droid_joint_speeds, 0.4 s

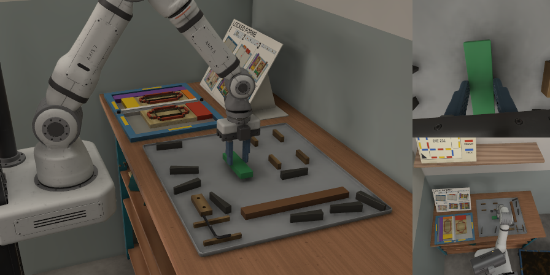R joints 13 27 116 0 37 -101, 515 -109 42, 0 0 -100, 100 -4 0, 36. Torso joints 447. Base. Camera -35 -1199 692, 35 83 -43, 92 -39 -1

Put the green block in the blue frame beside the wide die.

[-0.24, -0.32, 0.12, 0.00, 0.20, 0.23, 0.72, 0.000, 0.000, 0.000, 0.000]
